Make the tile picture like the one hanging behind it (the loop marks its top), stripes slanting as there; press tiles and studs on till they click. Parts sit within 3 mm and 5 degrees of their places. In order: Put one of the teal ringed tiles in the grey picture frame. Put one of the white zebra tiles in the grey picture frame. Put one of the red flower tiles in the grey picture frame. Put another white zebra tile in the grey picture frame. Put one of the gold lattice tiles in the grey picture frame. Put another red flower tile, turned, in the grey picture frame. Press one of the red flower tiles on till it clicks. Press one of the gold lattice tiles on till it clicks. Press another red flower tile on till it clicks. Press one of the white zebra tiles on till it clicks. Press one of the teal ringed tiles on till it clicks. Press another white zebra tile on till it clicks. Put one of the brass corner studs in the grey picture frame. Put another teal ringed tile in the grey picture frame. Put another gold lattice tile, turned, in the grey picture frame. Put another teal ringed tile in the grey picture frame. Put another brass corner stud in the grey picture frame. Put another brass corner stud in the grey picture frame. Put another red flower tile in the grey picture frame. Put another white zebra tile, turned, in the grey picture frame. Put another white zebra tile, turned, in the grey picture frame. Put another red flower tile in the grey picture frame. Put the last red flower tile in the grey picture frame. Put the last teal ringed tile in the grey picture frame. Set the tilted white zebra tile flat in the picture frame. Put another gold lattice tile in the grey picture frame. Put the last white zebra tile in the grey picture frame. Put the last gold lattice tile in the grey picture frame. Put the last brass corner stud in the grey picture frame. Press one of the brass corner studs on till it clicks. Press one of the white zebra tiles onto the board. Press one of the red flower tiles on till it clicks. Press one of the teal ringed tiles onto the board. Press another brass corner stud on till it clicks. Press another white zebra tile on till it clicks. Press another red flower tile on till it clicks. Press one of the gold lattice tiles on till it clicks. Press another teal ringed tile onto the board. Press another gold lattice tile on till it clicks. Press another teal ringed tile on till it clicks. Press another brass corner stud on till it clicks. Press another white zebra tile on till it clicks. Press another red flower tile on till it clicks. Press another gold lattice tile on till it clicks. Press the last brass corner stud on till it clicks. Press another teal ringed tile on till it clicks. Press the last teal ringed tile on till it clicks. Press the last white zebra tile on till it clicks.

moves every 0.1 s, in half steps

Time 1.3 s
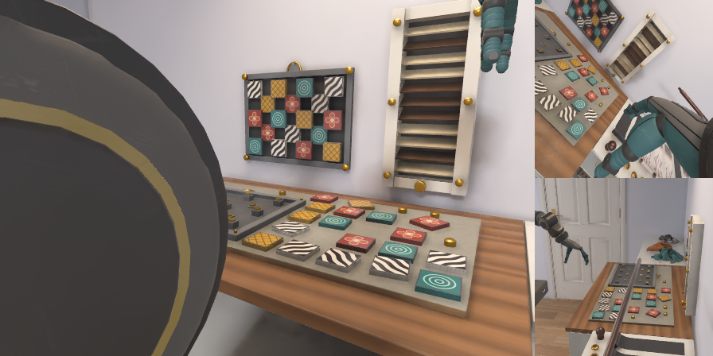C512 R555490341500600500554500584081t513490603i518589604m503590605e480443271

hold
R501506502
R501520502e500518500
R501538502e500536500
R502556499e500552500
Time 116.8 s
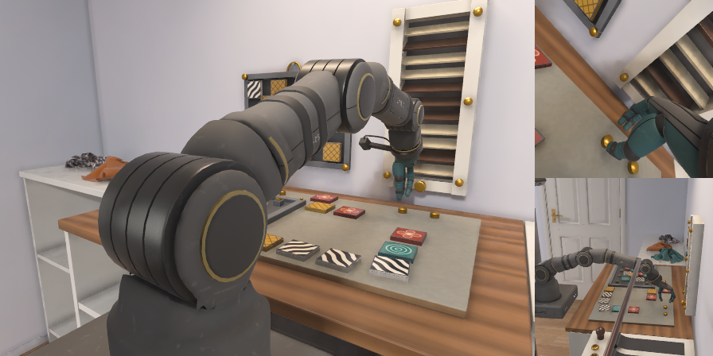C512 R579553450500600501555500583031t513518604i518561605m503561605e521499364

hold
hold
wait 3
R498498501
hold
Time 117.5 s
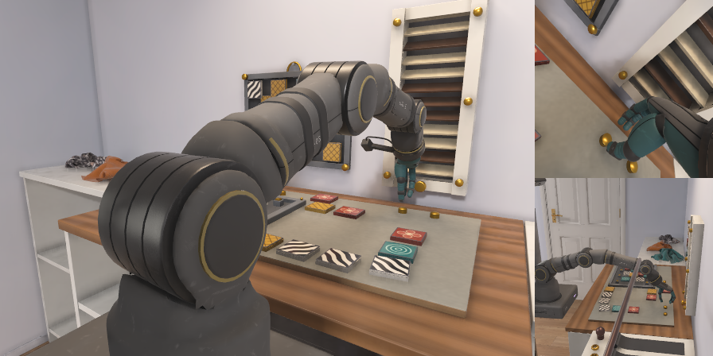C512 R580554450500600501555499583031t513517604i518561605m503561605e521499364

R498500501
hold
hold
R499516498
R499534498
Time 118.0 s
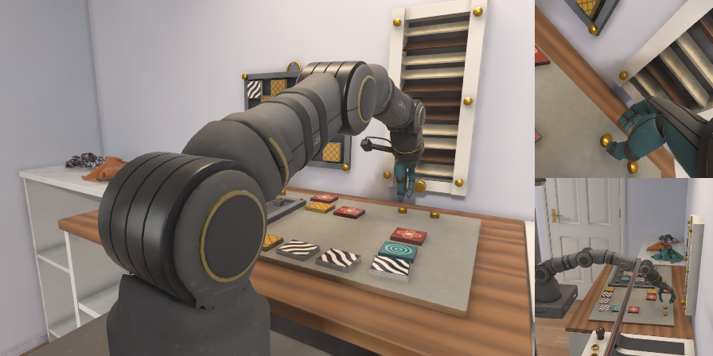C512 R579554450500600501555499583031t513517604i518561605m503561605e521499364

R499546498
R502546499t500502500i500498500m500498500
R502534499t500504500i500495500m500495500
Rt500504500
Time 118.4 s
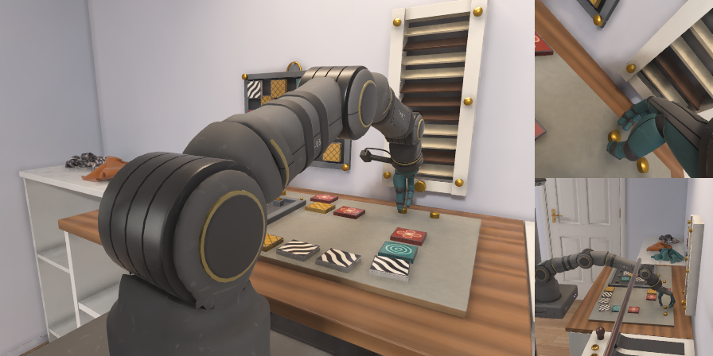C512 R579560450500600501555499583028t513519604i518559605m503559605e521501364

Rt500504500i500495500m500495500
Rt500503500i500495500m500495500
Rt500503500i500495500m500495500
R500500500t500503500i500495500m500495500
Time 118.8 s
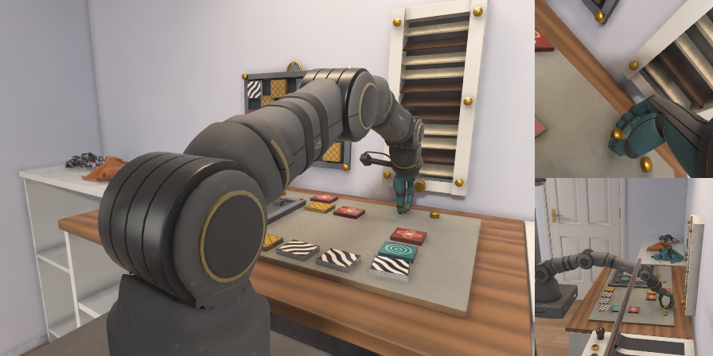C512 R580562450500600501555499583018t513523604i518553605m503553605e522501364

Rt500504500i500495500m500495500
Rt500499500i500499500m500495500
Rt500503499i500498499m500500499
Rt500509498i500495498m500499499
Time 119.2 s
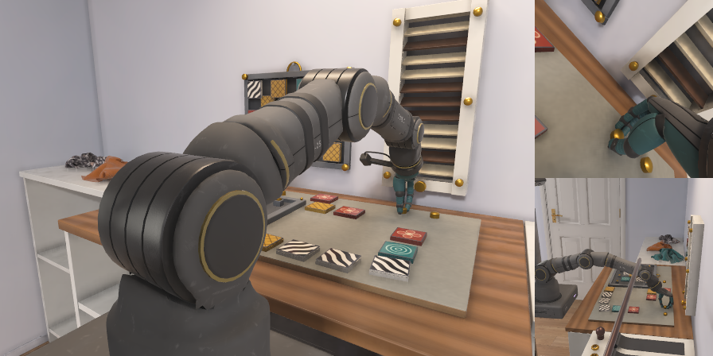C512 R579562450500600501555499583016t513522605i518551605m503550606e522501364

Rt501515496i500492497m500498498
hold
Rt501514496i499492497m500495498
Rt501513496
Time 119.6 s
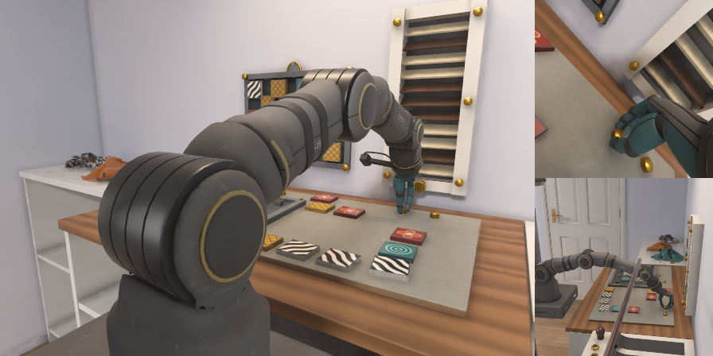C512 R579562450500600501555499583013t513525604i518550605m503551605e522501364

R500494500
R499474498
R494450501
R465432510
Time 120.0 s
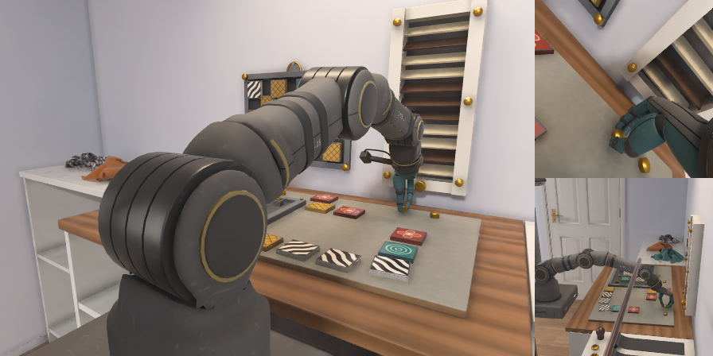C512 R579559450500600501555499583013t513525604i517550605m503551605e521500364

R430428520
R395444530
R371464536
R359484540
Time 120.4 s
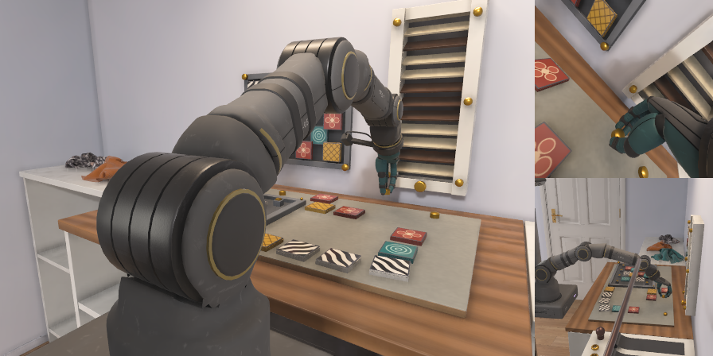C512 R567550454500600501555499583013t513525604i517550605m503551605e514491364

R354496542
R352500543
R350502544
R350502544
